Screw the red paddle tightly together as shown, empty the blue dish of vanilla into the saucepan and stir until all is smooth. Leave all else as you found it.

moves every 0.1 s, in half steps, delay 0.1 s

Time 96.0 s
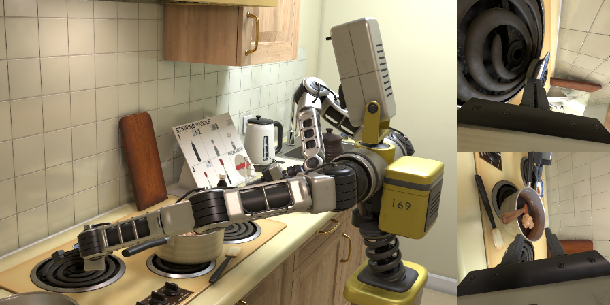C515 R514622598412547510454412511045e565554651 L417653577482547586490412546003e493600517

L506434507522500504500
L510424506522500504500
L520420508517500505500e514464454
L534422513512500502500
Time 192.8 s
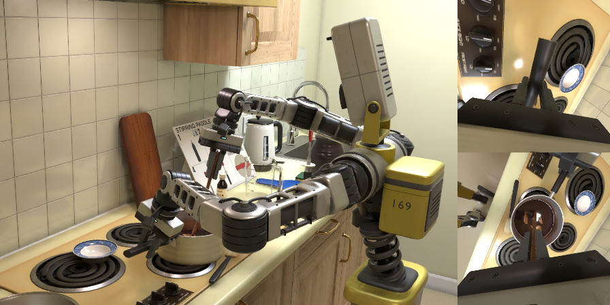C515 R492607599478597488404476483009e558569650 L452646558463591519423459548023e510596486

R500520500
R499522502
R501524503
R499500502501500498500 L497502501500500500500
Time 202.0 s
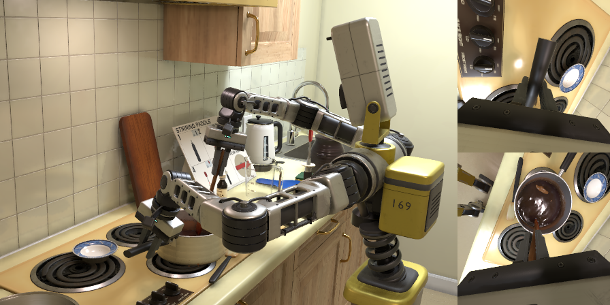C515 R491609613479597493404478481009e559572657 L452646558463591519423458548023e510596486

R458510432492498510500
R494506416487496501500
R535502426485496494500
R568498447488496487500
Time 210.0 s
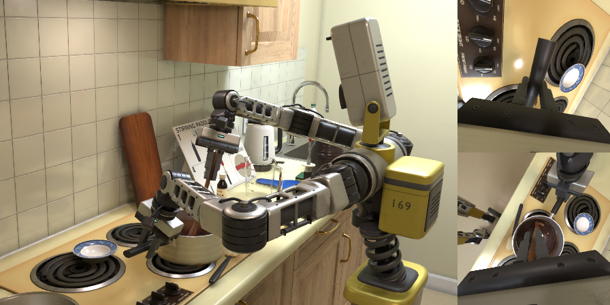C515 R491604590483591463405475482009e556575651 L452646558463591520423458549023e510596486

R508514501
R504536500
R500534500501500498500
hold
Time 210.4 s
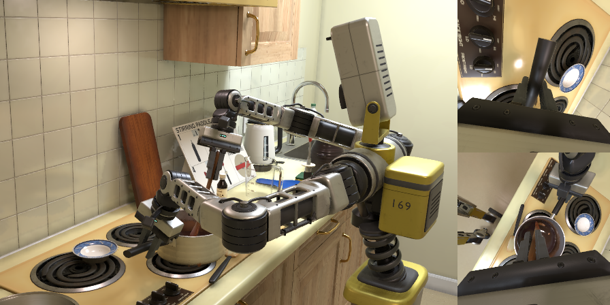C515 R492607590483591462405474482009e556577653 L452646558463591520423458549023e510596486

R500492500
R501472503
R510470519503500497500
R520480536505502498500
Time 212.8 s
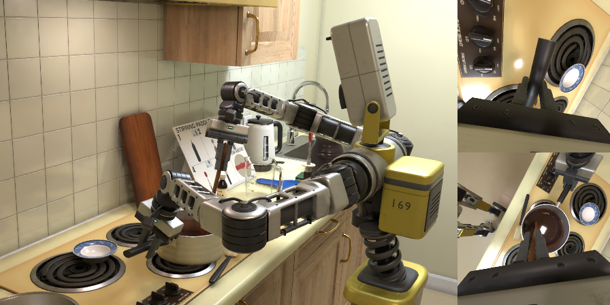C515 R498602600486593467404479482009e560574660 L452646558463591520423458549023e510596486

hold
hold
hold
hold
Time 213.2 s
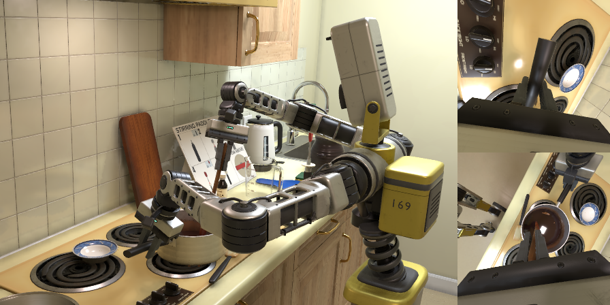C515 R498602600486593467404479482009e560574660 L452646558463591520423458549023e510596486

hold
hold
hold
hold
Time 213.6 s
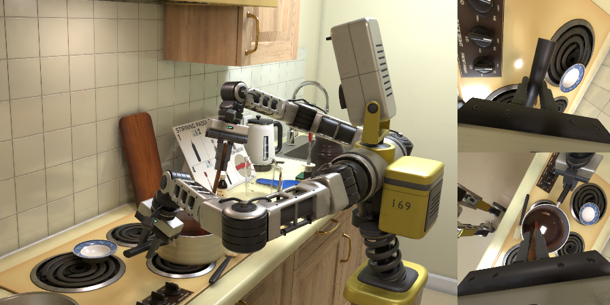C515 R498602600486593467404479482009e560574660 L452646558463591520423458549023e510596486

hold
hold
R513508539503500497500
R515518572508500497500
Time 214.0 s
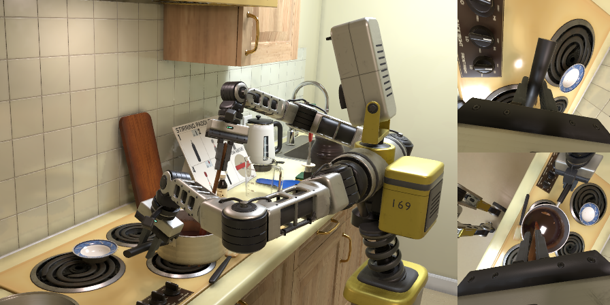C515 R498602600486594468404479482009e561574662 L452646558463591520423458549023e510596486

R476528568507502503500
R431530533505502510500
R416526484499500514500
R427520446492498514500
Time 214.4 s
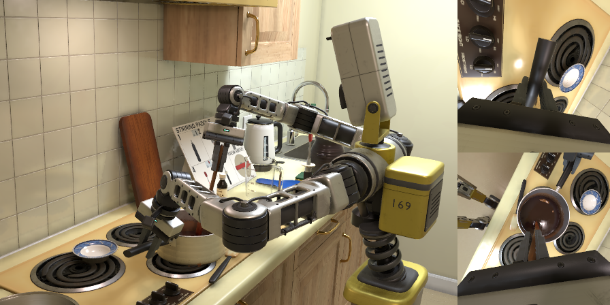C515 R491608611483594471404477482009e559577660 L452646558463591520423458549023e510596486

R467510419486496508500
R512504410484496498500
R557498430485496490500
R585496463489496483500
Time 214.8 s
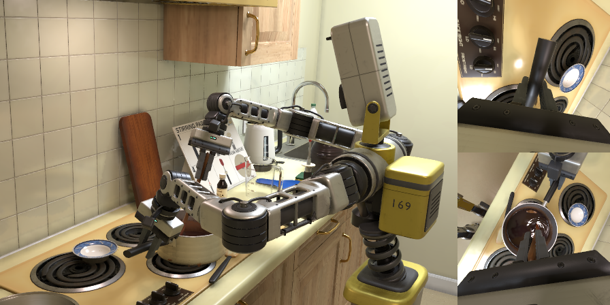C515 R487609596479591464406472482009e557578655 L452646558463591520423458549023e510596486

R591498514499498480500
R575498555508500480500
R533502581514502486500
R486504585517504496500
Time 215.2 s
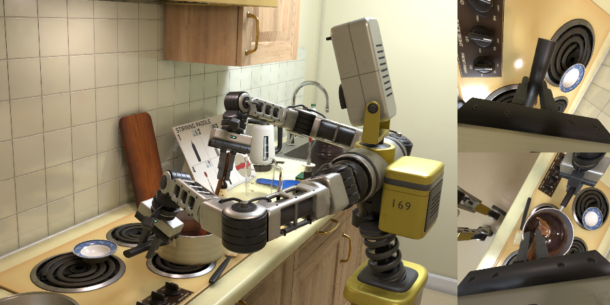C515 R502607601487593465404479481009e562578666 L452646558463591520423458549023e510596486

R441508563513504505500
R412510528508502514500
R413510477500500517500
R426516437492498516500
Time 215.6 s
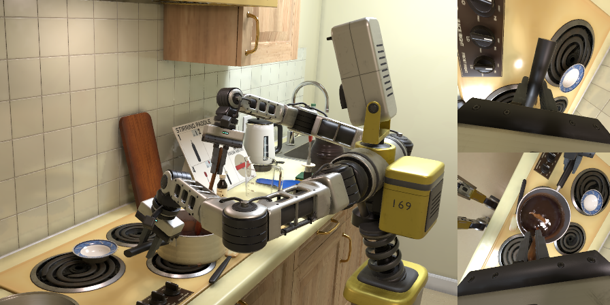C515 R491608611483594471404477482009e559577659 L452645558463591519423459548023e510596486

R468512412484496509500
R513510413482496502500 L496504500
R557506441486496492500
R585502480493498484500
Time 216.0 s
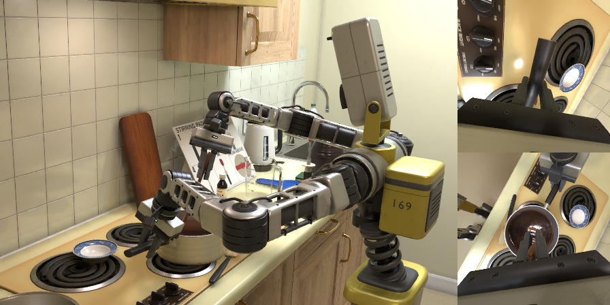C515 R488608595480591463406472482009e557579655 L452646558463591520423458549023e510596486

R583500528501500481500
R563500565511502483500
R517504584516504491500
R470506583517504500500
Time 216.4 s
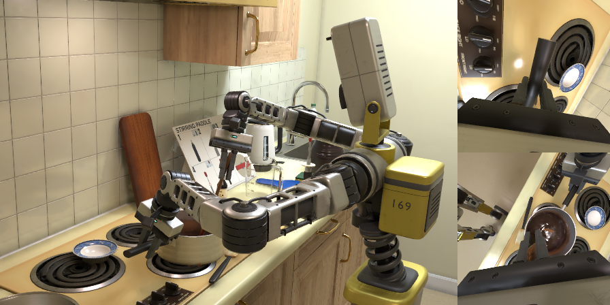C515 R503607602488593465404480481009e562578667 L452646558463591520423458549023e510596486

R431508555512504509500
R410512516507504516500
R414514468498500516500
R437510430490498513500
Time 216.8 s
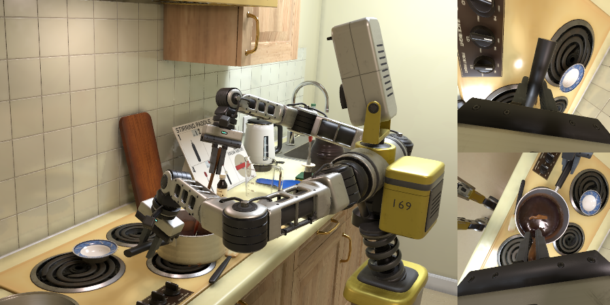C515 R489609611482594470405476482009e558578659 L452645558463591520423458549023e510596486

R488500409485496505500
R532496412484494498500
R570496446487496489500
R588498489494498483500
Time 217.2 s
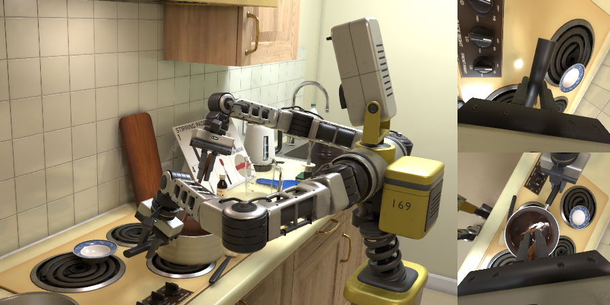C515 R489608594480591463406472482009e557579656 L452646558463591520423458549023e510596486

R580498538503500482500
R553498572512502485500
R505502586517504494500
R459504578516504504500
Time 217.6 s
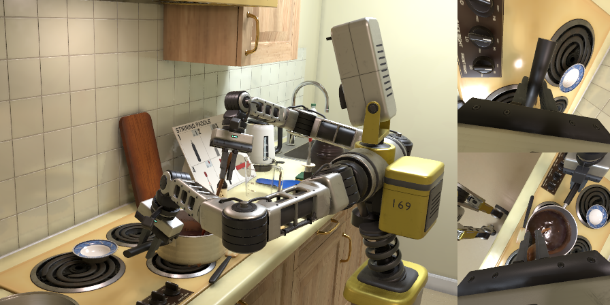C515 R503608604488593466404481481009e562579667 L452646558463591520423458549023e510596486

R422510545511504511500
R405516506504502517500
R416516457497500518500
R444512422489496513500
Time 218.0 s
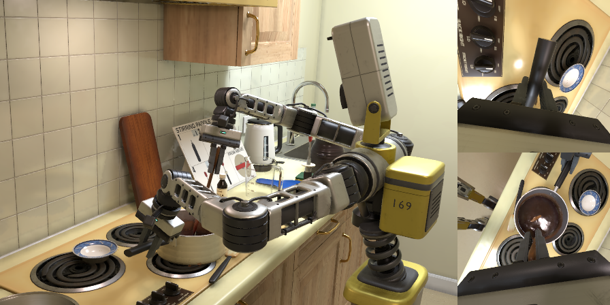C515 R488608610482594470404476483009e558578658 L452645558463591519423459548023e510596486

R494508410485494505500
R540500419483496495500
R577494457488498487500
R590496501497498481500
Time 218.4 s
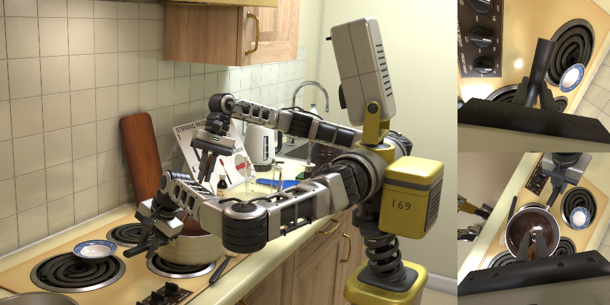C515 R490608594481591462405473482009e557580657 L452646558463591520423458549023e510596486

R574496546507500483500
R542498579513502488500
R493502585516504498500
R449504570514504508500
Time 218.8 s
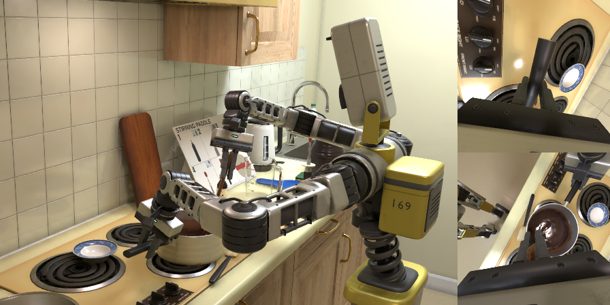C515 R503608605489594467403482481009e562579667 L452646558463591520423458549023e510596486

R418508534510504513500
R405514491502500518500
R422514446493498517500
R455512416487496512500
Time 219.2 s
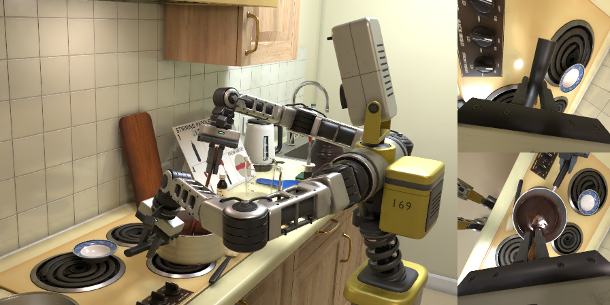C515 R488608609482594470405476482009e557578656 L452645558463591519423459548023e510596486

R504508412483496504500
R550502427484496496500
R581498469490496487500
R590496512499498480500
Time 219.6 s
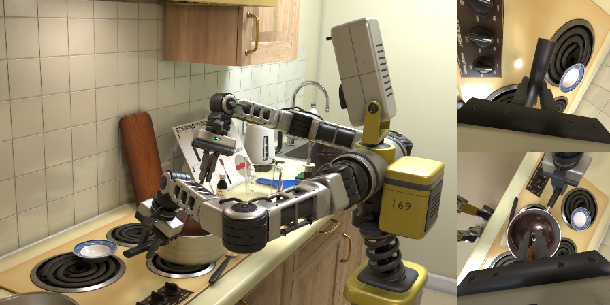C515 R491608594481591462405473482009e558580658 L452646558463591520423458549023e510596486

R566496556508502484500
R532500583515504489500
R481506583516504498500
R439506562512502509500
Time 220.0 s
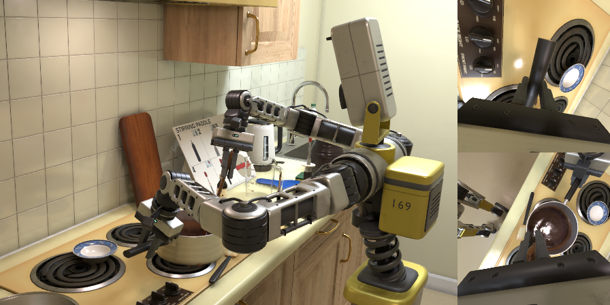C515 R502608606488594467404481482009e562579667 L452646558463591520423458549023e510596486

R416508523508502514500
R411508480502502516500
R434510438492498514500
R470508411486496509500
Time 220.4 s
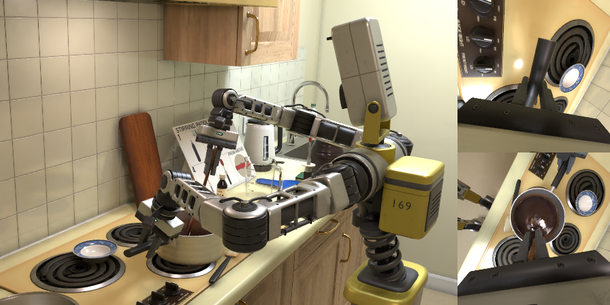C515 R486608608481594470405475483009e557578655 L452645558463591519423459548023e510596486

R518504415484496502500
R560500433486494492500
R585496480491496484500
R589496515499500480500
